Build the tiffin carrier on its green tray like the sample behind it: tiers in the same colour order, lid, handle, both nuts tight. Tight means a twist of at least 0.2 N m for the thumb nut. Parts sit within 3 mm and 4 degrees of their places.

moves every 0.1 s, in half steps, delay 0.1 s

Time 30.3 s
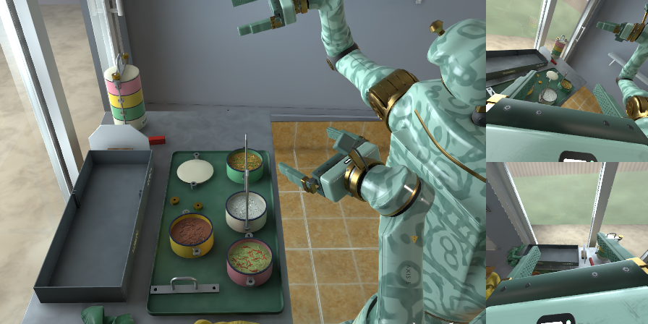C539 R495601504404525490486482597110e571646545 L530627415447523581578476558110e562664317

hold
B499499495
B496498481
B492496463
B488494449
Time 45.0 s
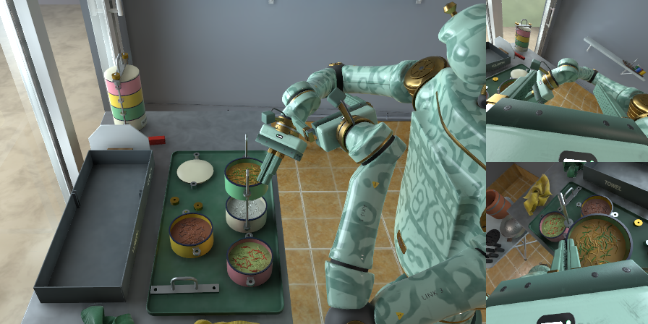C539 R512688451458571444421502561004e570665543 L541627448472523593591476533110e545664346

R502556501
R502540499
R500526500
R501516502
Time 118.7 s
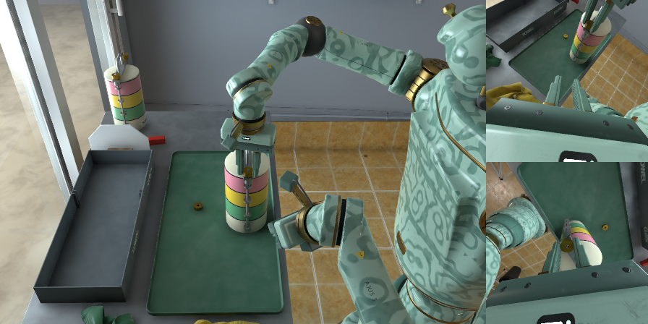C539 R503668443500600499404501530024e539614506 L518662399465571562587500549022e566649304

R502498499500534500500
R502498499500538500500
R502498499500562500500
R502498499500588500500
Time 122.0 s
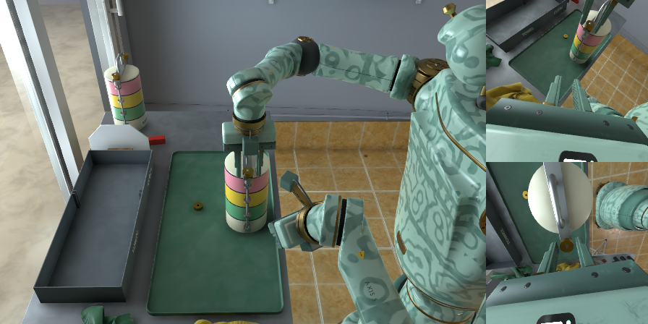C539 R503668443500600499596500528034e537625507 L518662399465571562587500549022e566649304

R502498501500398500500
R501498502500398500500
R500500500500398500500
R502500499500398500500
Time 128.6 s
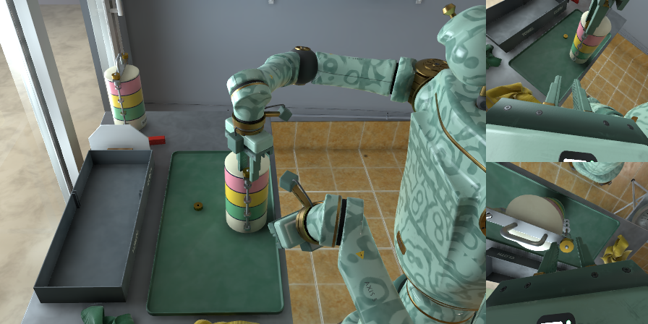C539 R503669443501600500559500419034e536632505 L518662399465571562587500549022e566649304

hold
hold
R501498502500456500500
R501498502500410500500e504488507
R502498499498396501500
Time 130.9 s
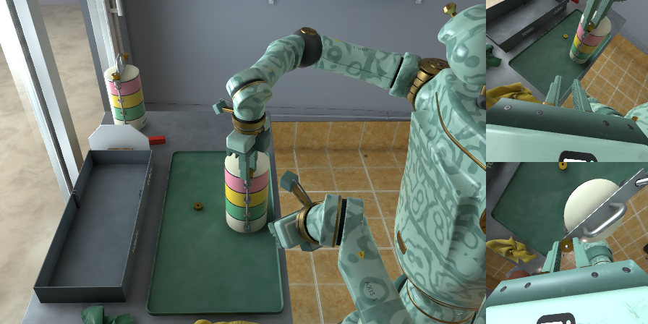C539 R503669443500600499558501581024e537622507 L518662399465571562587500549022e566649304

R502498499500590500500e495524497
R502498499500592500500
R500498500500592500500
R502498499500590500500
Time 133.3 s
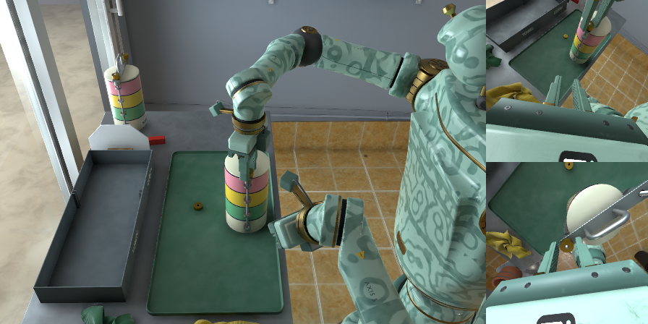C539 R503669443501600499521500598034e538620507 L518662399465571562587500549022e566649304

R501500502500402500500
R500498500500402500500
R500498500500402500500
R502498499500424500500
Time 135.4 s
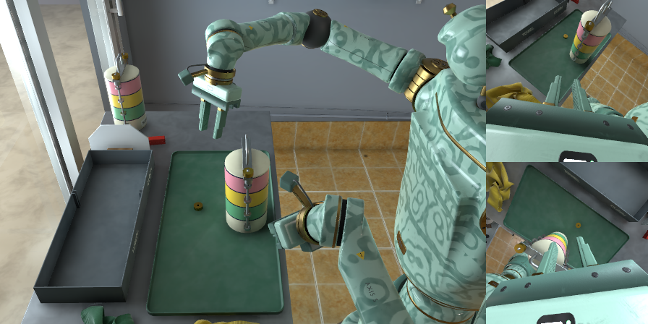C539 R477659468480595477427501568038e545618524 L518662399465571562587500549022e566649304

R464578530480498520500
R481590513480498520500
R492596502482500519500
R497598497484500517500
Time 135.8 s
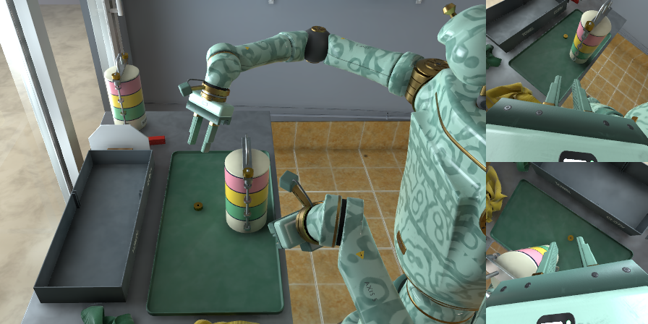C539 R472678473467587464427500568038e550634533 L518662399465571562587500549022e566649304

R498598494483498515500
R500596494481498515500
R500596494481500515500
R500590494483500515500
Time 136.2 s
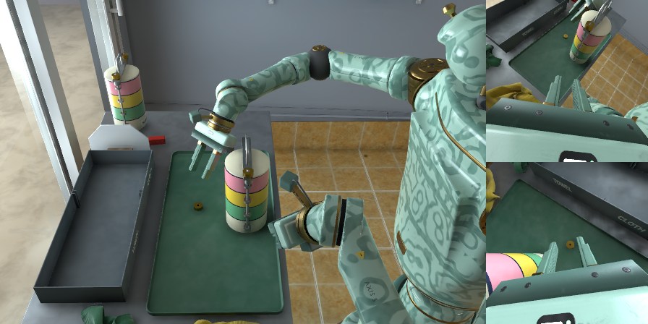C539 R471700472458577453426501567038e555650536 L518662399465571562587500549022e566649304

R501574496488500511500
R501552498492500508500
R501526498495500505500
hold
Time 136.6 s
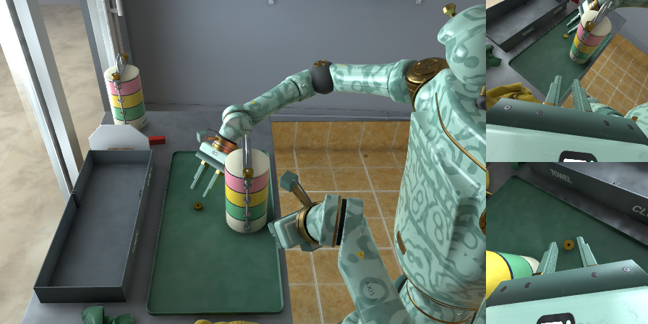C539 R471712472453571448426500567038e558658536 L518662399465571562587500549022e566649304

hold
hold
R496516493
R491530488
R491534488
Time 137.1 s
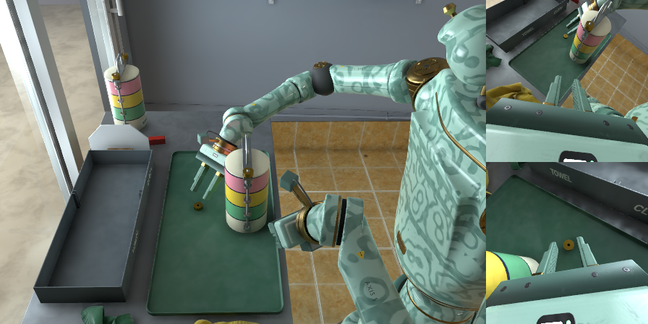C539 R470715470453571448426500567038e557660534 L518662399465571562587500549022e566649304

R492532492
R497526495
R499518496
R499508498
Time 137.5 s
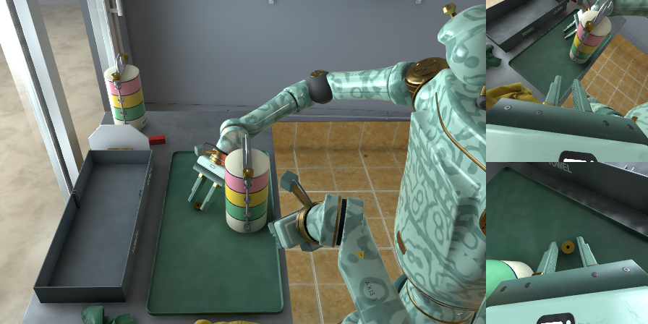C539 R468721469453571448426500567038e556663531 L518662399465571562587500549022e566649304

hold
hold
R500500500500500500462
hold
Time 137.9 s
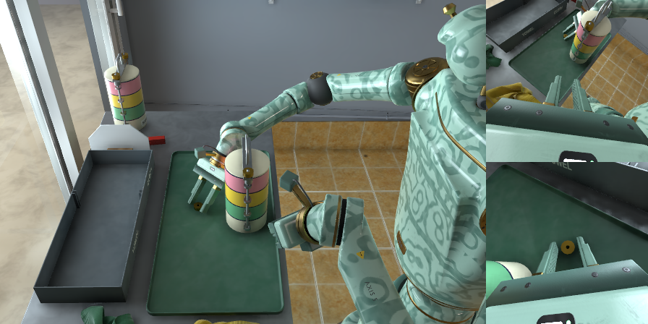C539 R468722469453571448426500567033e555664530 L518662399465571562587500549022e566649304

R502498499
hold
hold
hold
R500470500
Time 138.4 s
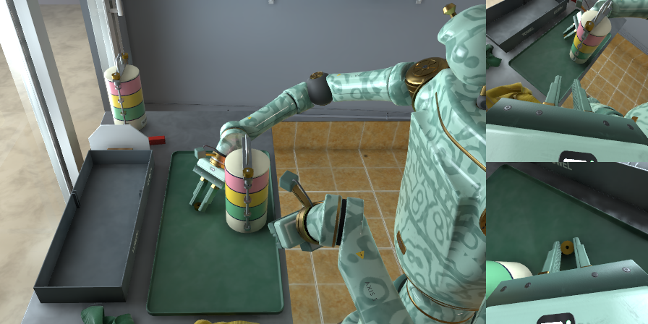C539 R468722469453571448426500567024e556664530 L518662399465571562587500549022e566649304

R500440500
R501416502500502500500
R502402499
R500396500500504500500
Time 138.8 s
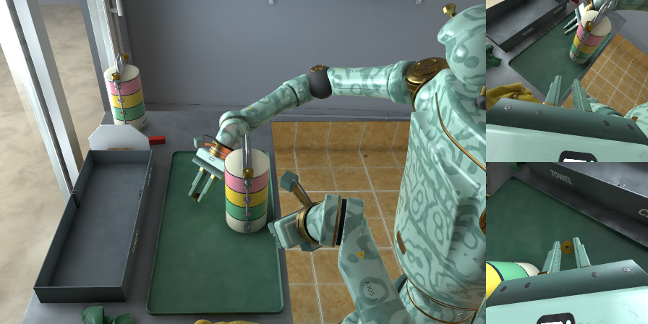C539 R468708469452571448427500568024e555655535 L518662399465571562587500549022e566649304

R500394500500504500500
R500394500500504500500
R502394501500504500500
R513396501498504501500
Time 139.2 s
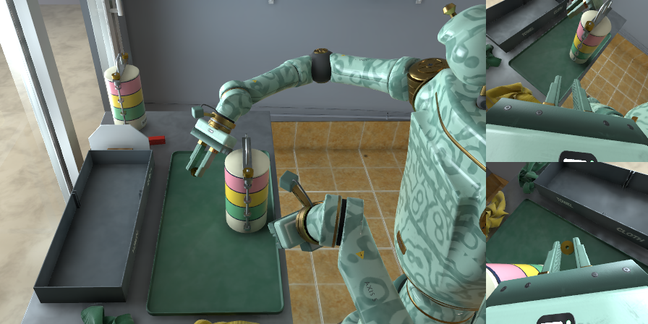C539 R468681469450571450429500571024e555645538 L518662399465571562587500549022e566649304

R526400504498504501500
R550416510500504500500
R574436514500506500500
R589458516
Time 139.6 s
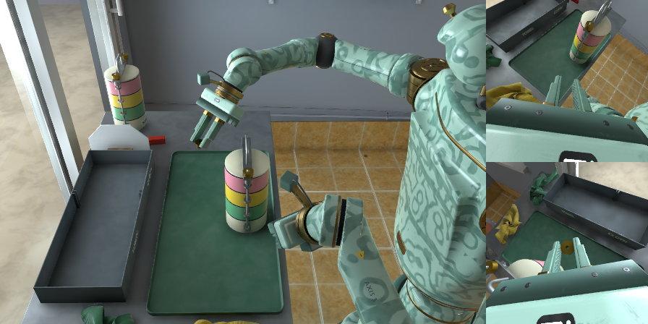C539 R477664470448571452432500573024e561637544 L518662399465571562587500549022e566649304

R595478517499504498500
R580490514
R558496508
R530500503500500500500
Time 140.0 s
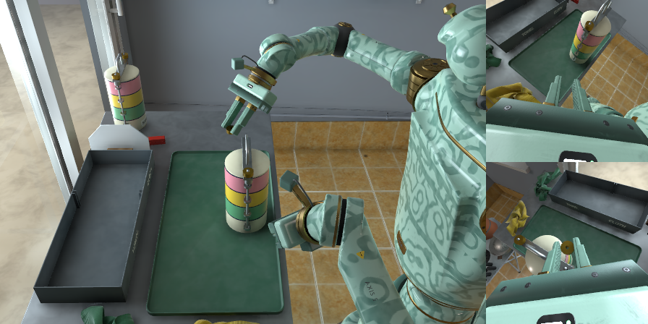C539 R496659474447571453434500575024e572635552 L518662399465571562587500549022e566649304

R509500502
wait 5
R500500500
hold
hold
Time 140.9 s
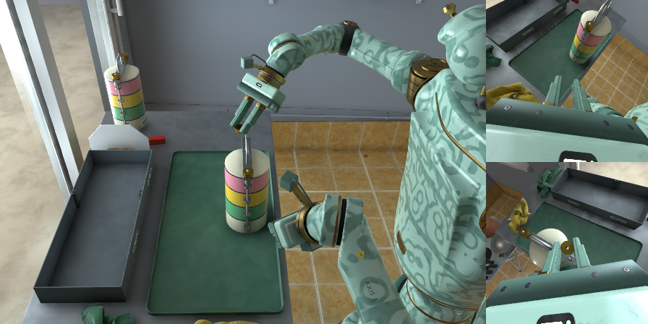C539 R497660474447571453434500575024e573635553 L518662399465571562587500549022e566649304

R514500507
R526502514501500498500
R523506510
R512512505
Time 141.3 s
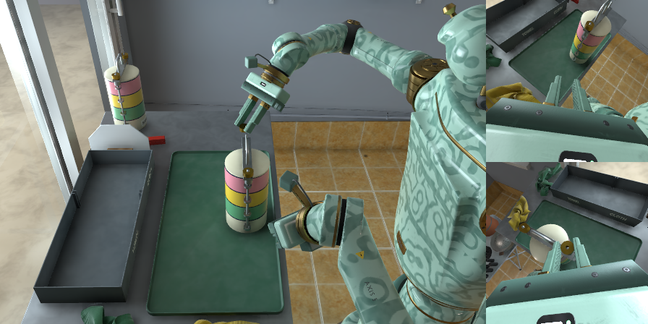C539 R501660476447571454434500575024e576635555 L518662399465571562587500549022e566649304

R502514501
R500510500
R502508499
R502508499
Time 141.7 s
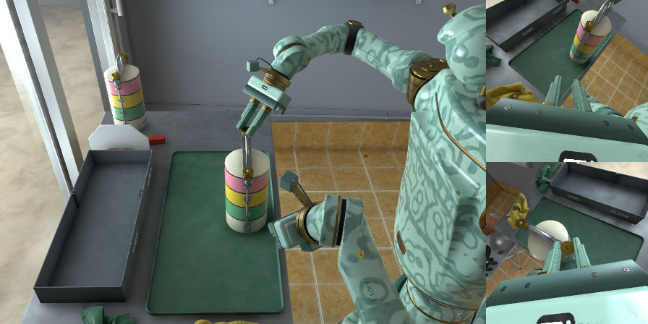C539 R501663476447571454434500575024e577636555 L518662399465571562587500549022e566649304

hold
hold
hold
R500504500
R500510500
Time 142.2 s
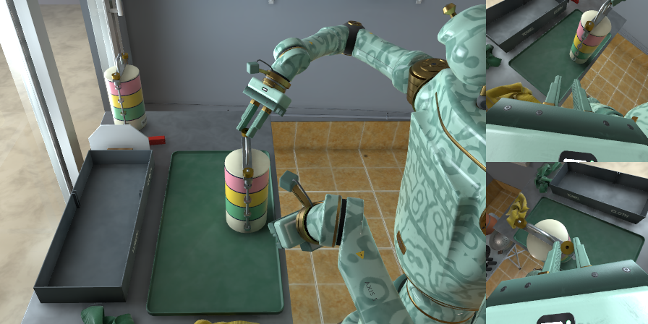C539 R501664476447571454434500575024e577637555 L518662399465571562587500549022e566649304

R502510499
R502506499
R500502500
R501500502
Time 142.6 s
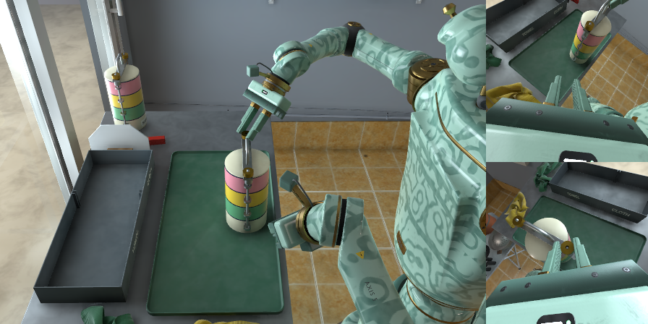C539 R501666476448571454434500575024e577637555 L518662399465571562587500549022e566649304

Re502494501
hold
hold
R500498500500500500510
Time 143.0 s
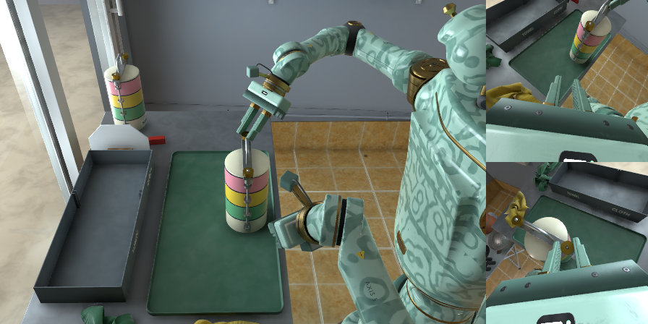C539 R501666476448572454434500575024e577636555 L518662399465571562587500549022e566649304

hold
hold
R502498499
R502498499502500499500
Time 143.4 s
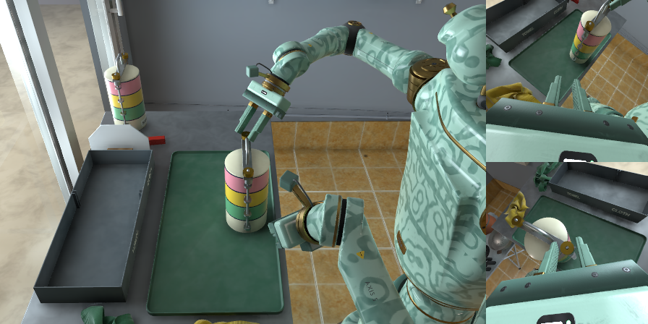C539 R501666476448572454434500575034e577636555 L518662399465571562587500549022e566649304

R502500499507500494500
R502502499511500487500
R500500500516500481500
R500500500521500478500
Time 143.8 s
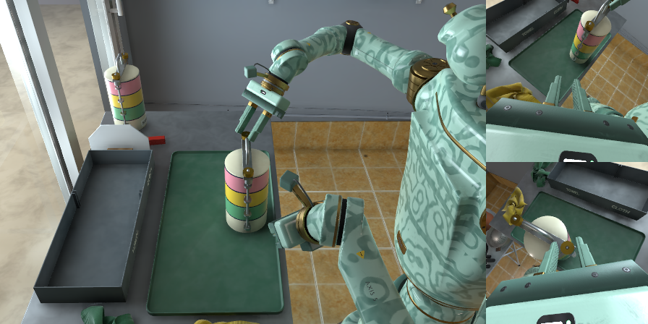C539 R501666476453578458434500575034e572635552 L518662399465571562587500549022e566649304

R502500501523500476500
R504500501523500476500
R504502501523500476500
R502502501523500476500
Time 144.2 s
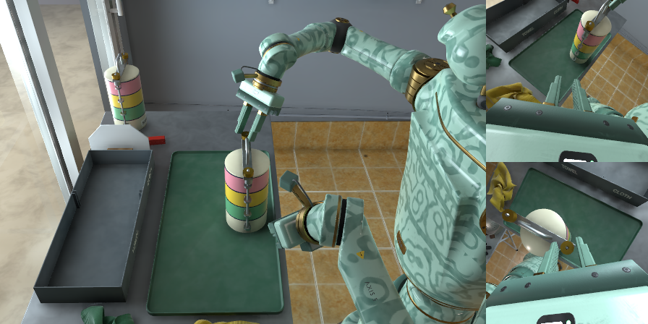C539 R501667477469591472434500575034e562629546 L518662399465571562587500549022e566649304

R503500503523502476500
R505500503522502474500
R505502503521500476500
R503502503521500478500
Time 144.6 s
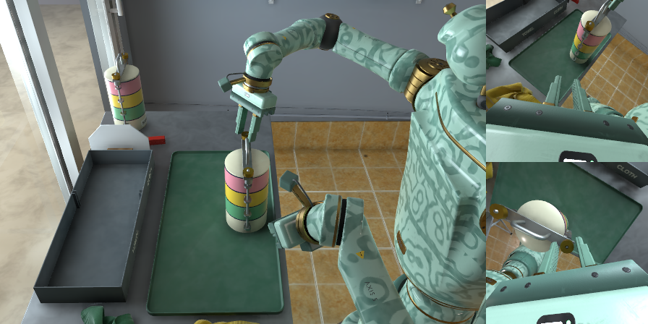C539 R502667477487599488434501575034e554623537 L518662399465571562587500549022e566649304

R502500501516500481500
R504498501511500487500
hold
hold
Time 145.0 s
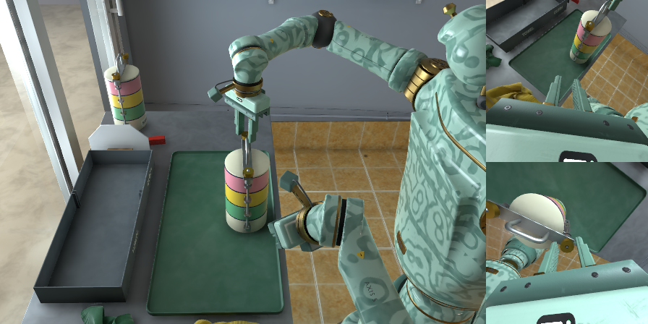C539 R502668477500600499434501575034e550620532 L518662399465571562587500549022e566649304

R500500500500500500500
hold
R500500500500494500500
R500500500500460500500
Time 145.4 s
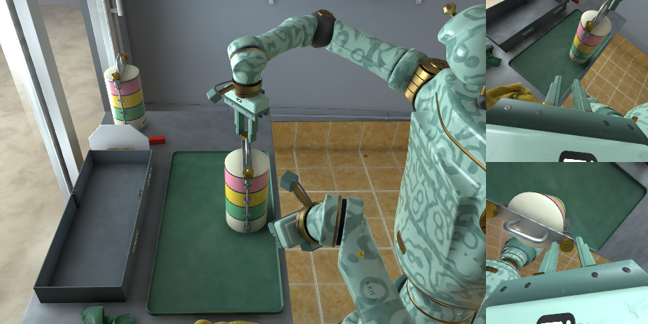C539 R502668478500600499434501575034e550620531 L518662399465571562587500549022e566649304

R500500500500424500500
R502498499500410500500
R502498499500406500500
R500498500500406500500
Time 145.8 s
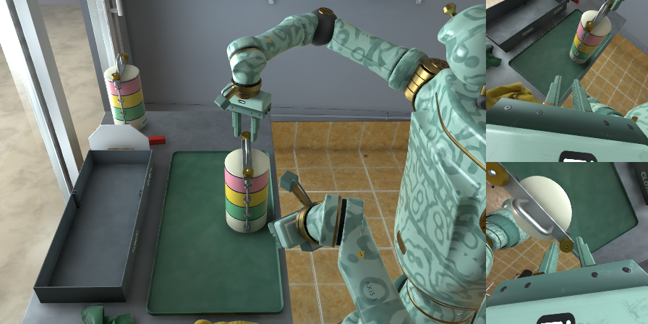C539 R502668477500600499404500528034e551617531 L518662399465571562587500549022e566649304

R500500500500406500500
R502500499500406500500
R502498499500406500500
R500498500500406500500
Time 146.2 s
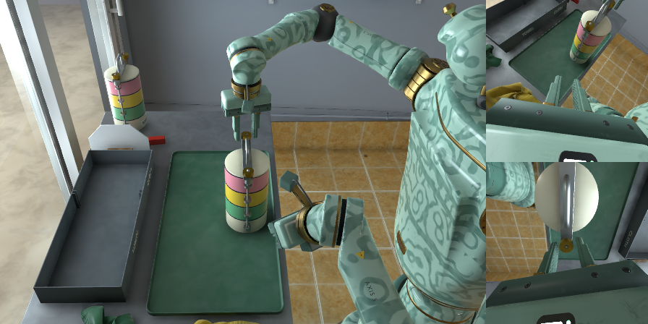C539 R502668477500600499410500457034e551614531 L518662399465571562587500549022e566649304

R500498500500408500500
R502500501500408500500
R502500501500406500500
R500498500500406500500
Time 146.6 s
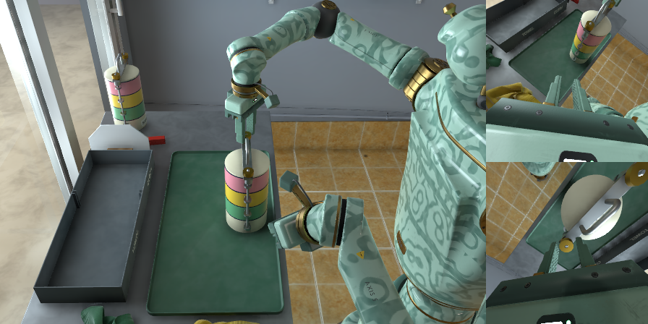C539 R502668477500600499460499408034e552612531 L518662399465571562587500549022e566649304

R502498499500412500500
R502498499500446500500
hold
R500500500500498500500
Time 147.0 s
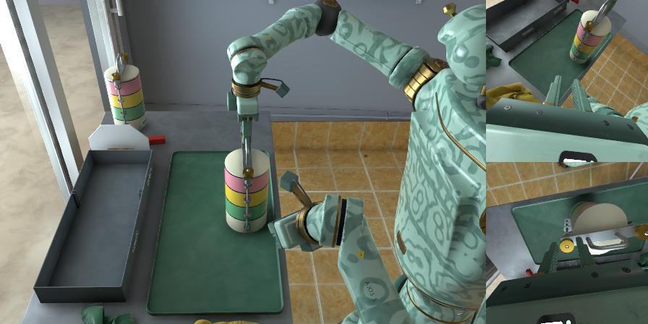C539 R502668477500600499511499401034e552611530 L518662399465571562587500549022e566649304

hold
R502498499500500500466
R502498499
R502498499500508500500
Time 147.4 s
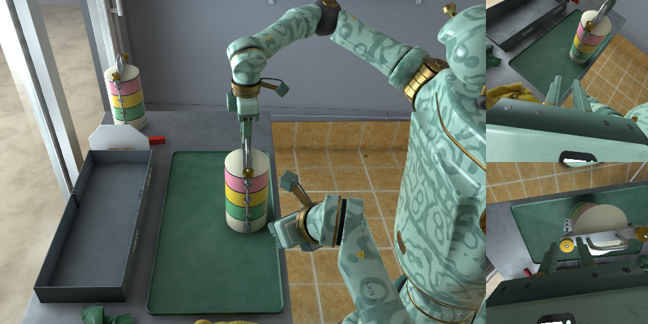C539 R502668477500600499511499401024e552611530 L518662399465571562587500549022e566649304

R502498499500546500500
R502500499500584500500
R502500499500602500500
R502500499500604500500
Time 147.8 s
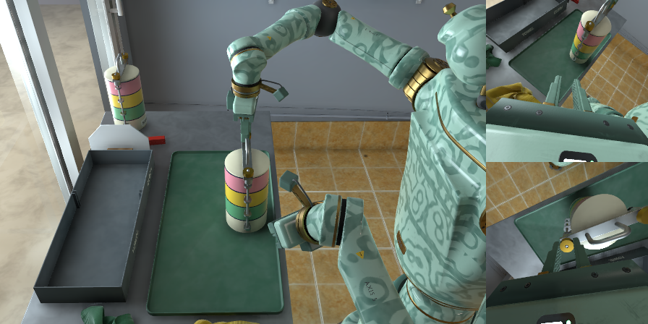C539 R502668477500600499468499405024e551612530 L518662399465571562587500549022e566649304

R502500499500604500500
R502500499500604500500
R502500499500606500500
R502500499500606500500
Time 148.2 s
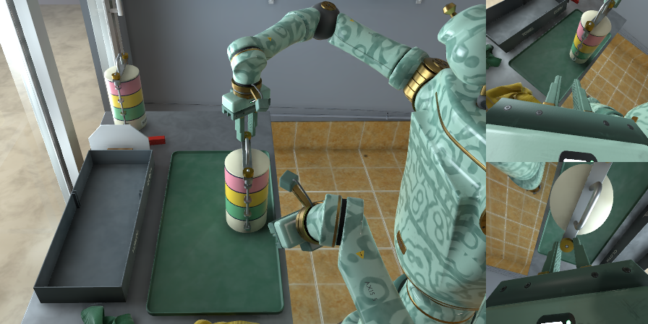C539 R502668478500600499409500458024e551615531 L518662399465571562587500549022e566649304

R500500500500604500500
R499500498500604500500
R499500498500604500500
R499500498500604500500
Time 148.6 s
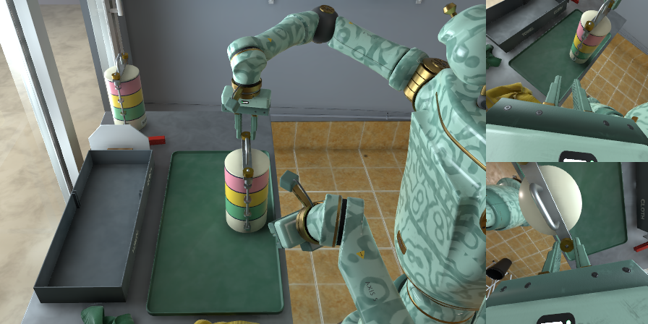C539 R502668478500600499407500536024e550617531 L518662399465571562587500549022e566649304

R502500499500604500500
R502500499500604500500
R500500500500604500500
R499500498500604500500
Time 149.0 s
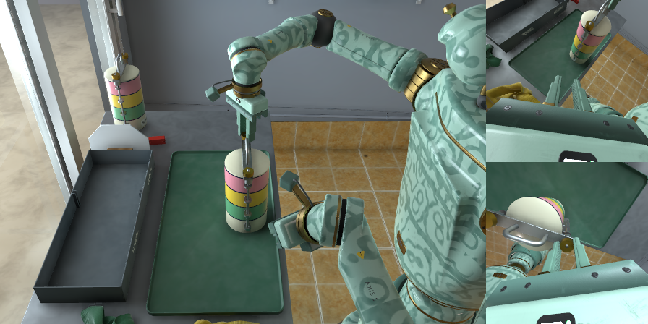C539 R502668478500600499461501592024e550620531 L518662399465571562587500549022e566649304

R500500500500606500500
R500500500500604500500
R500500500500604500500
R500500500500604500500
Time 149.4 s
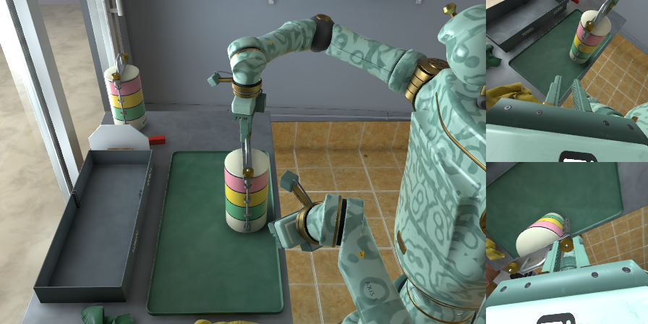C539 R502668478500600499540501592024e549624531 L518662399465571562587500549022e566649304

R500500500500604500500
R500500500500606500500
R500500500500604500500
R500500500500604500500
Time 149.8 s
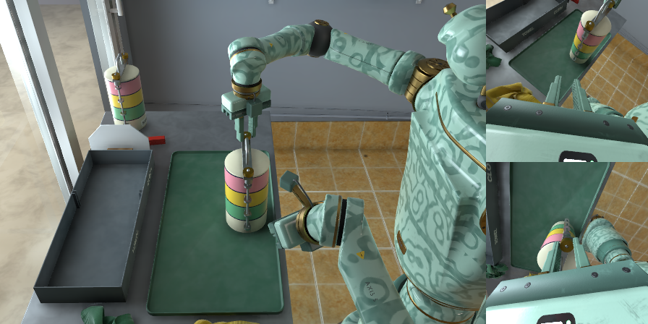C539 R502668478500600499594500534024e549628531 L518662399465571562587500549022e566649304

R502500499500604500500
R502498499500596500510e495524495
R502500499500560500500
hold
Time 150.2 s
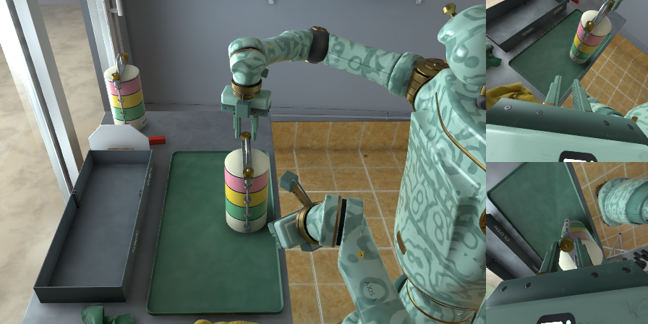C539 R502668478500600499593500463034e548632530 L518662399465571562587500549022e566649304

R501498502500502500500
hold
hold
R502500499
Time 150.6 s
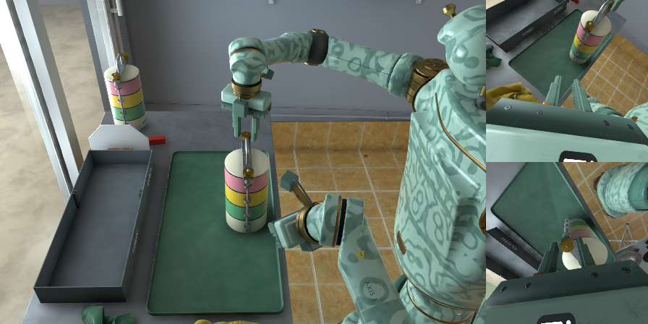C539 R502668478500600499591500459034e548632530 L518662399465571562587500549022e566649304

R502500499500492500500
R502500499500456500500
R502498499500416500500
R502498499500398500500
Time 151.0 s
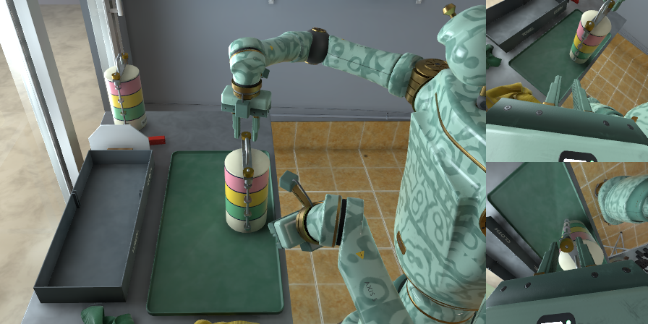C539 R502668478500600499600500492034e548630531 L518662399465571562587500549022e566649304

R500498500500396500500
R500498500500396500500
R500498500500396500500
R502498499500396500500
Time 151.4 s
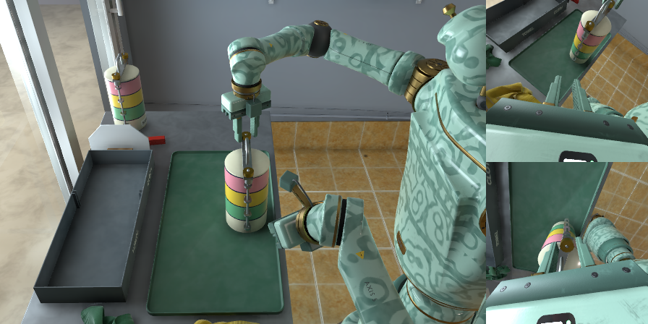C539 R502668477501600500575500566034e549625531 L518662399465571562587500549022e566649304

R502498499500396500500
R500500500500396500500
R500500500498396501500
R502498499498396501500
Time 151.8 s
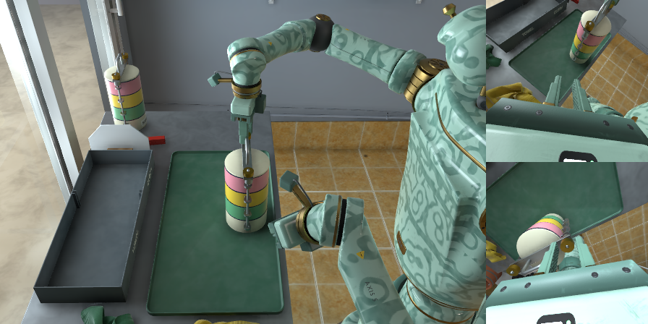C539 R502668477500600499504501600034e550622531 L518662399465571562587500549022e566649304

R502498501500394500500
R500498500500396500500
R500498500500396500500
R502498499500396500500
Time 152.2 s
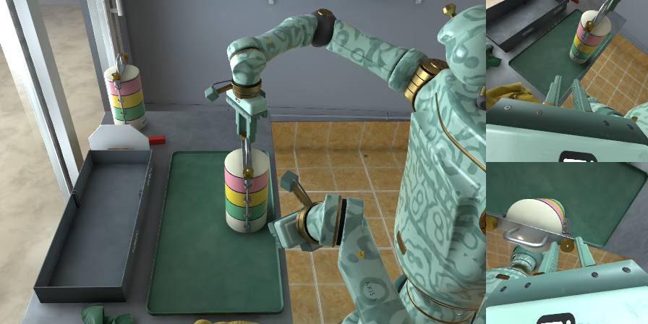C539 R502668477500600500431501572034e550618531 L518662399465571562587500549022e566649304

R502498499500396500500
R502500499500396500500
R500500500500396500500
R501498502500396500500
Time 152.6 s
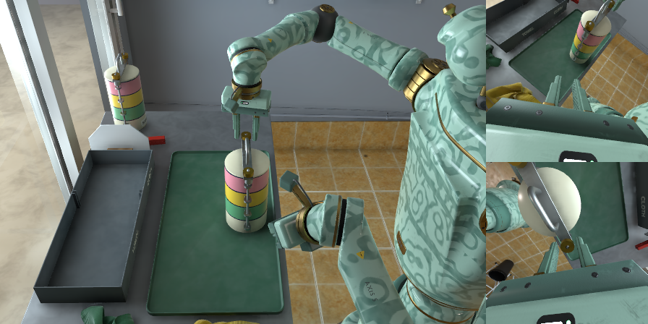C539 R502668477500600500400500500034e551615531 L518662399465571562587500549022e566649304

R501498502500396500500
R502498499500396500500
R502500499500396500500
R502498499500396500500
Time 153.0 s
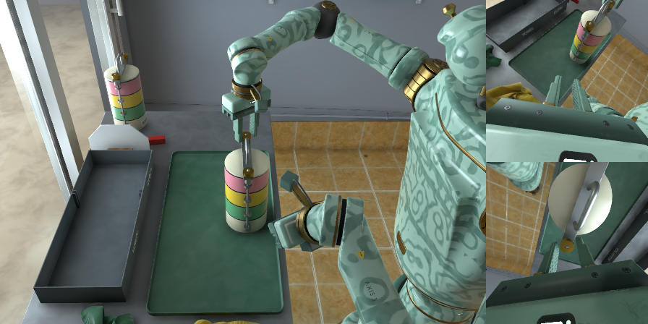C539 R502668477500600500431500428034e551613531 L518662399465571562587500549022e566649304

R500498500500396500500
R500500500499396498500
R500500500500402500500
R502498499500440500500
